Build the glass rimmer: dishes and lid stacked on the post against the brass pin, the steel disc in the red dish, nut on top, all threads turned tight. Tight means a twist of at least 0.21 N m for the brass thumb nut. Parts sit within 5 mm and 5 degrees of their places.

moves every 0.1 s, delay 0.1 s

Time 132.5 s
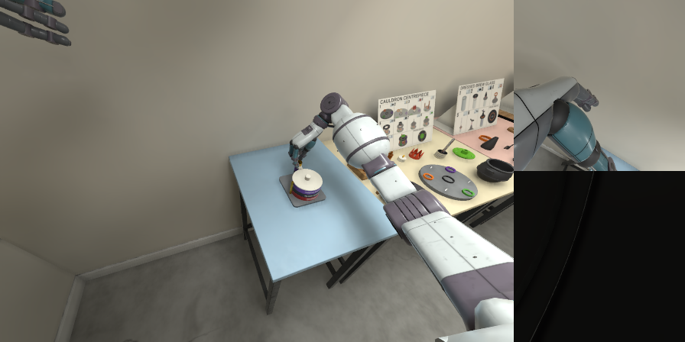C545 R544638401499600501404500471000t503547653i541576655m508555587e601609310 L403513357573546551567469432119t521514652i530370654m506370654e338567248

Rt510506500i495492498
Rt510505500i495493498
Rt511505499i494493497
Rt512505498i493493497
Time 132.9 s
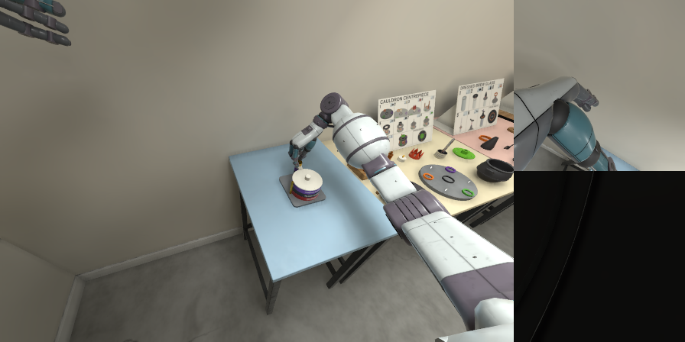C545 R544638401499600501404500471000t506546653i538577655m508555587e601609311 L403513357573546551567469432119t521514652i530370654m506370654e338567248

Rt513506498i493493497
Rt513507497i492492497
Rt513509497i493491497
Rt512510497i494490497
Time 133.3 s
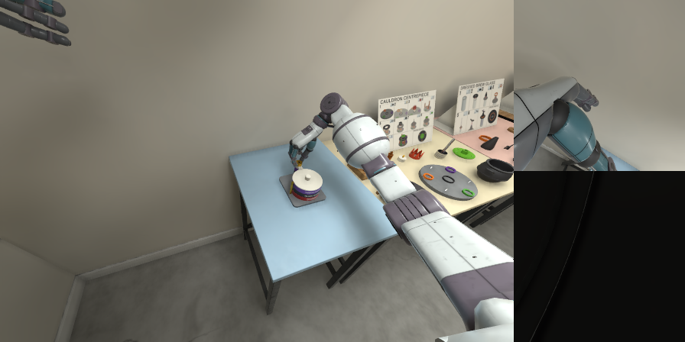C545 R544638401499600501404499471007t513541653i530581655m508555587e601609310 L403513357573546551567469433119t521514652i530370654m506370654e338567248

hold
Rt504498500i498502500
Rt501496499i499505500
R501500499t500496499i501505500
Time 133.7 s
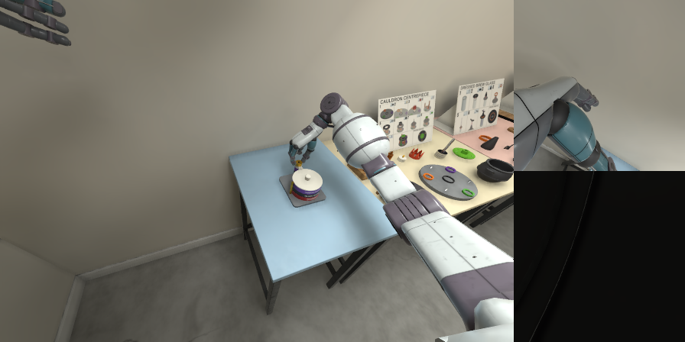C545 R544638401499600501404499471011t520538654i523583655m508555587e601609310 L403513357573546551567469433119t521514652i530370654m506370654e338567248

Rt493498500i506502500
Rt486503500i513497500
Rt483508500i516492500
Rt487510500i512491500
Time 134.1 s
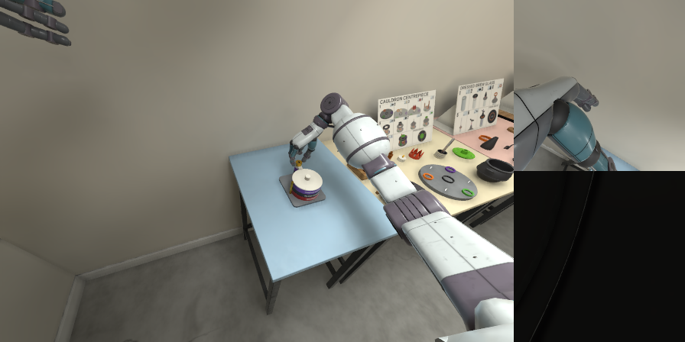C545 R544638401499600501404500471015t513535653i530587655m508555587e601609310 L403513357573546551567469432119t521514652i530370654m506370654e338567248

Rt496510500i504491499
Rt505511499i497490498
Rt510512499i494488497
Rt510507500i494491498
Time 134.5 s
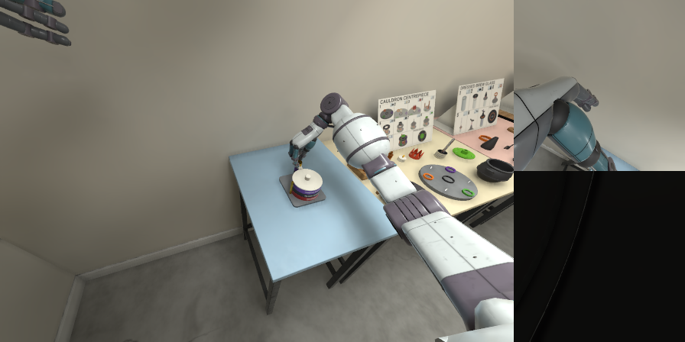C545 R544638401499600501404500471000t503546653i541576655m508556587e601609310 L403513357573546551567469432119t521514652i530370654m506370654e338567248

Rt510506500i495492498
Rt510505499i494493497
Rt512505499i494493497
Rt513506498i493493497
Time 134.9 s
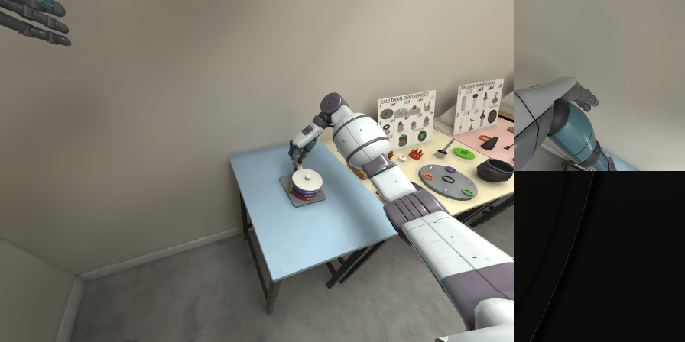C545 R544638401499600501404499471001t507545653i536578655m508555587e601609310 L403513357573546551567469432119t521514652i530370654m506370654e338567248

Rt513507497i493492497
Rt513508497i493491497
Rt512510497i494490497
Rt510511497i495489497
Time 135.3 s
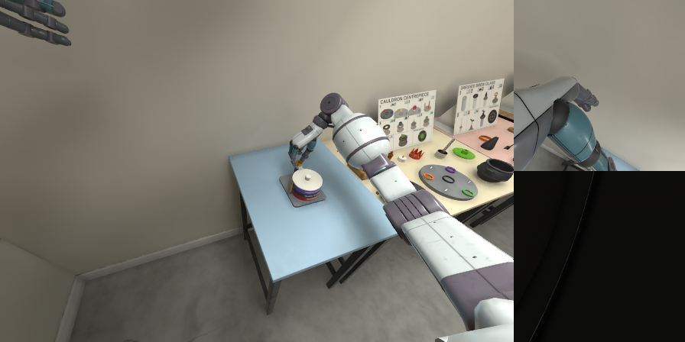C545 R544639401499600501404499471008t515540653i529582655m508555587e601609310 L403513357573546551567469433119t521514652i530370654m506370654e338567248

Rt504499500i496501500
Rt502496499i499504500
Rt500496499i500505500
Rt496497500i504503500
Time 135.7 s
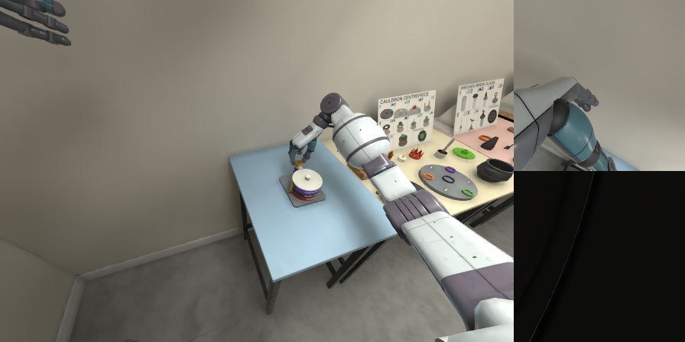C545 R544638401499600501404499471014t521537653i523586655m508555587e601609310 L403513357573546551567469432119t521514652i530370654m506370654e338567248

Rt489501500i511499500
Rt484506500i516494500
Rt485510500i515491500
Rt492510499i507491499
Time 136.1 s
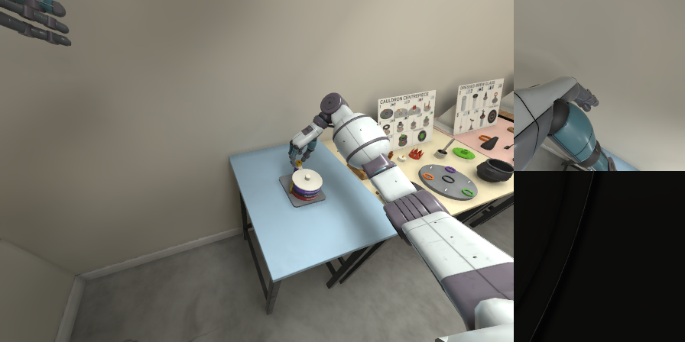C545 R544638401499600501404500471013t510537653i534585655m508555587e601609310 L403513357573546551567469433119t521514652i530370654m506370654e338567248

Rt502511499i499490498
Rt508512499i494488497
Rt509510499i494489497
Rt510506500i495492498
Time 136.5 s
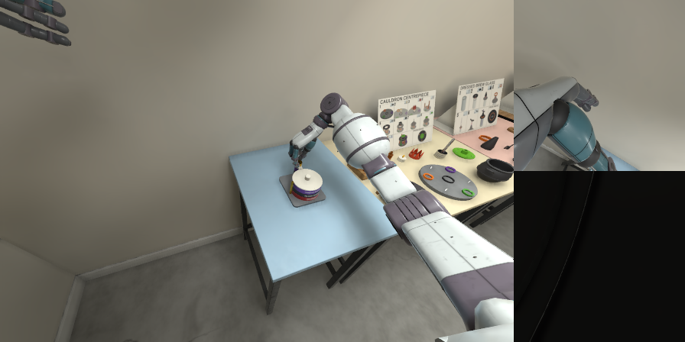C545 R544638401499600501404500471000t504548653i540576654m508555587e601609310 L403513357573546551567469432119t521514652i530370654m506370654e338567248

Rt510505500i494492498
Rt512505499i494493497
R500501500t512505499i493492497
Rt513506498i492492497
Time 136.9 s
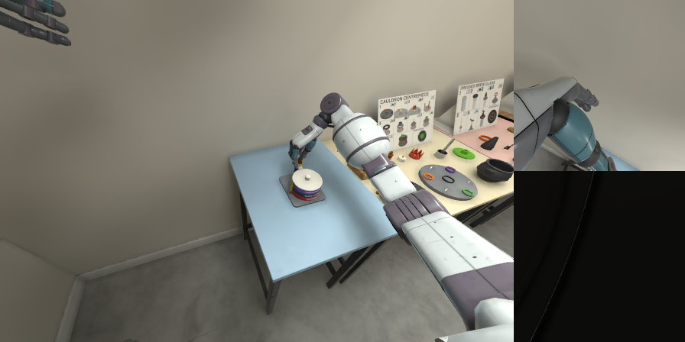C545 R544638401499600501404500471001t507545653i537578655m508555587e601609310 L403513357573546551567469432119t521514652i530370654m506370654e338567248

Rt513507497i492491497
Rt513509497i493491497
Rt511511496i495490497
hold
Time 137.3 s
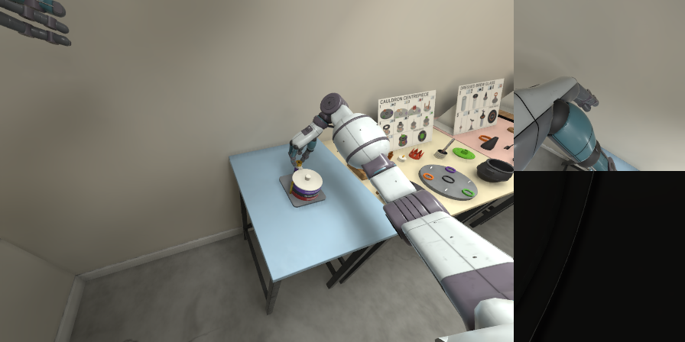C545 R544639401499600501404499471009t516539654i527582655m508555587e601609310 L403513357573546551567469433119t521514652i530370654m506370654e338567248

Rt502498500i498503500
Rt501495500i500505500
Rt499496500i502505500
Rt492499500i508501500
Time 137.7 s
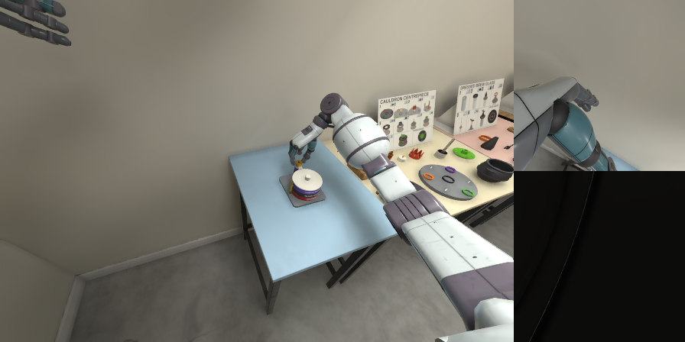C545 R544639401499600501404499471013t520536653i523585655m508555587e601609310 L403513357573546551567469433119t521514652i530370654m506370654e338567248

Rt485504500i514496500
Rt483509500i516492500
Rt489510500i511491500
Rt498511499i502491499
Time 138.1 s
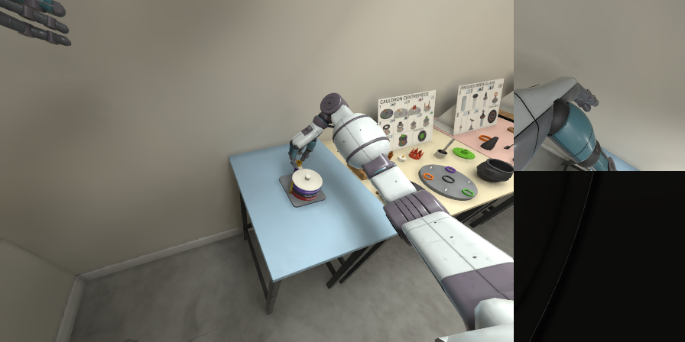C545 R544639401499600501404500471011t506538654i538583655m508555587e601609310 L403513357573546551567469433119t521514652i530370654m506370654e338567248

Rt507512499i496489498
Rt510512499i493488497
Rt510507500i494492498
Rt510505500
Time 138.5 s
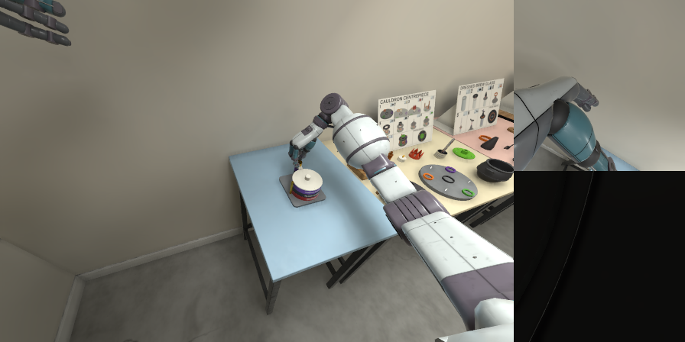C545 R544639401499600501404500471000t504548653i540575655m508555587e601609310 L403513357573546551567469432119t521514652i530370654m506370654e338567248

Rt511505499i495493497
Rt511506498i493493497
Rt512507498i492493497
Rt512508497i492492497
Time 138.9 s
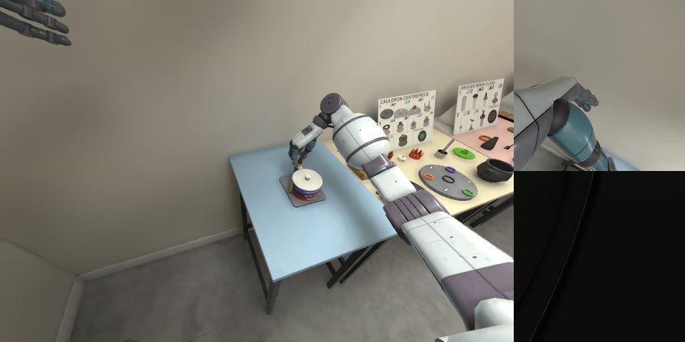C545 R544639401499600501404500471004t510543654i534580655m508555587e601609310 L403513357573546551567469433119t521514652i530370654m506370654e338567248

Rt512509497i493491497
Rt511510496i494490497
Rt510512496
Rt503499499i497502500
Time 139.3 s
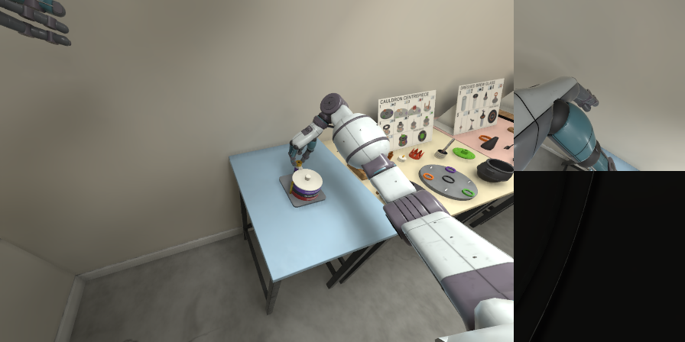C545 R544639401499600501404499471010t519539654i524582655m508555587e601609310 L403513357573546551567469433119t521514652i530370654m506370654e338567248

Rt501496500i499505500
Ri501505500
Rt495498500i506502500
Rt487502500i512498500
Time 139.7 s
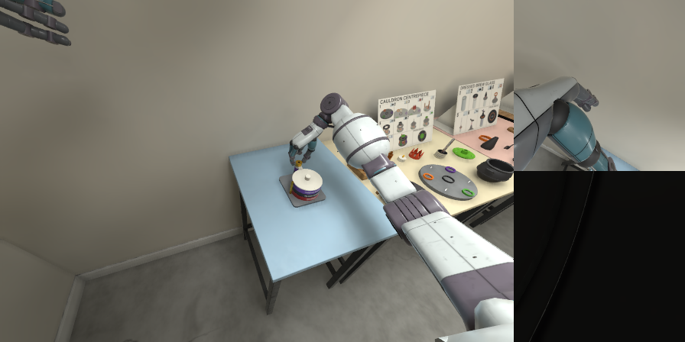C545 R544638401499600501404499471015t521535653i523587655m508555587e601609310 L403513357573546551567469432119t521514652i530370654m506370654e338567248

Rt483507500i516493500
Rt485510500i513491500
Rt495510499i506491499
Rt504511499i498490498
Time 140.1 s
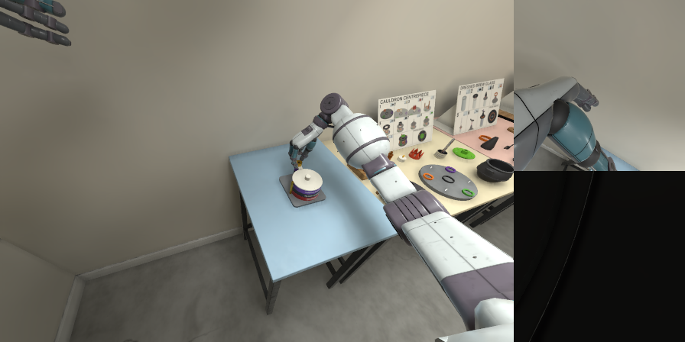C545 R544639401499600501404500471007t503541653i540581655m508555587e601609310 L403513357573546551567469433119t521514652i530370654m506370654e338567248

Rt509512500i494489498
Rt510507500
Ri495493498
Rt510505499i494493497
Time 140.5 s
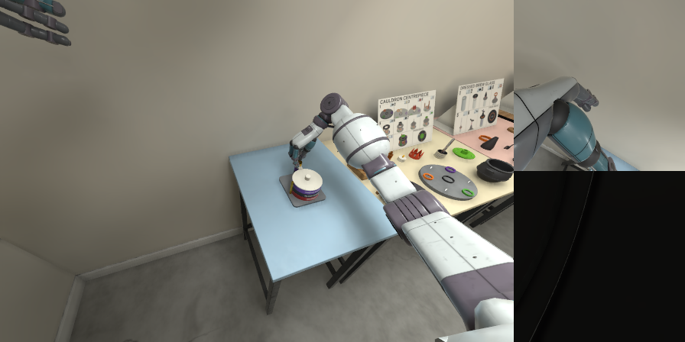C545 R544638401499600501404500471000t505547653i539576655m508555587e601609311 L403513357573546551567469432119t521514652i530370654m506370654e338567248

Rt511505499i493493497
Rt512506498i493493497
Rt513507498i493492497
Rt513508497i493492497
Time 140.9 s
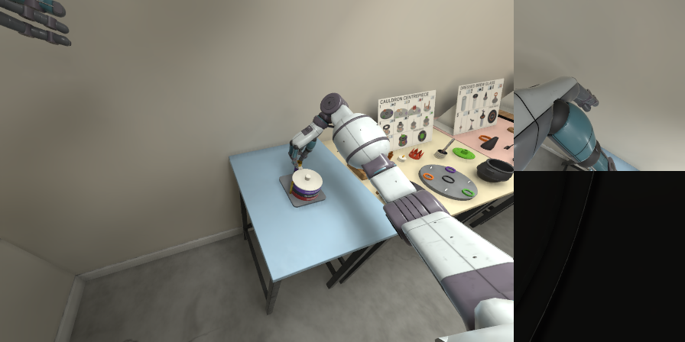C545 R544638401499600501404500471004t509543654i534579655m508555587e601609310 L403513357573546551567469432119t521514652i530370654m506370654e338567248

Rt512510497i493491497
Rt511511496i495490497
Rt505499500i496501500
Rt503497500i499503500
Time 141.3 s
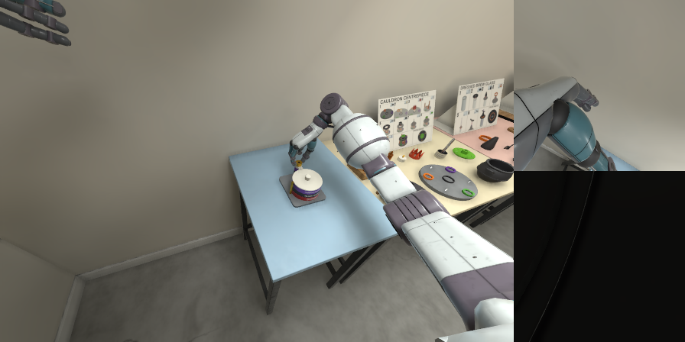C545 R544639401499600501404499471010t519538654i524583655m508555587e601609310 L403513357573546551567469433119t521514652i530370654m506370654e338567248

Rt501496500i500505500
Rt498497499i503503499
Rt490500500i509500500
Rt484505500i515495500
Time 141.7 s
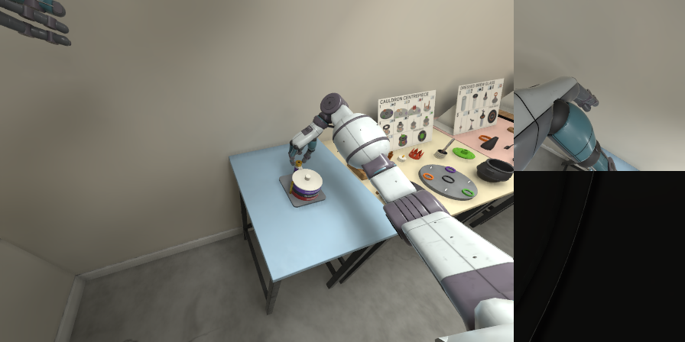C545 R544638401499600501404500471016t519534653i525587654m508555587e601609310 L403513357573546551567469432119t521514652i530370654m506370654e338567248

Rt483510500i515492500
Rt491510499i509491499
Rt501511499i501491499
Rt508512499i495489498
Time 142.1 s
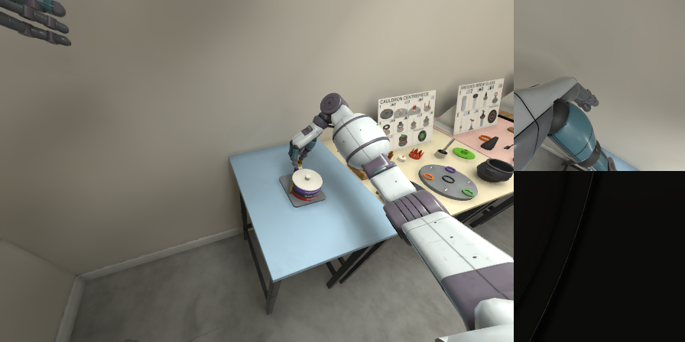C545 R544639401499600501404500471004t501542653i541579654m508555587e601609310 L403513357573546551567469433119t521514652i530370654m506370654e338567248

Rt510511500i494489498
Rt510506500i495492498
Rt510505500i495493498
Rt511505499i494494497
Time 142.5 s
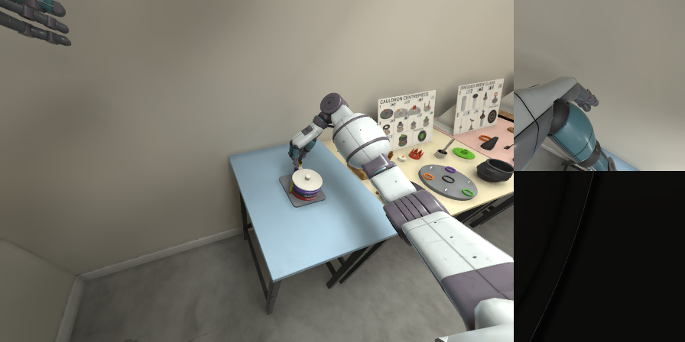C545 R544638401499600501404500471000t505547654i539576655m508555587e601609311 L403513357573546551567469432119t521514652i530370654m506370654e338567249

Rt512505498i493493497
Rt513506498i492493497
Rt513507497i492492497
Rt513509497i493491497
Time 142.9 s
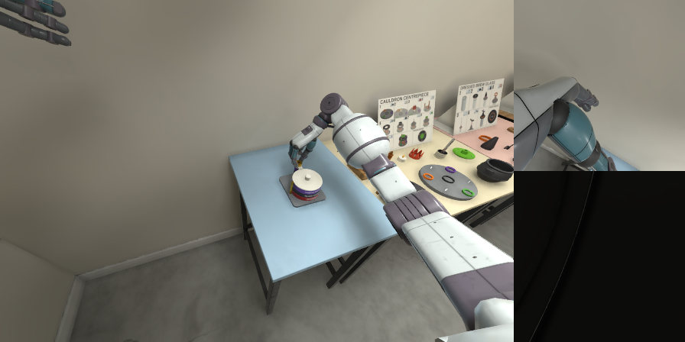C545 R544639401499600501404500471005t511542654i533580655m508555587e601609310 L403513357573546551567469433119t521514652i530370654m506370654e338567248

Rt512511496i495490497
Ri497490497
Rt503499500i498502500
Rt501496500i499505500
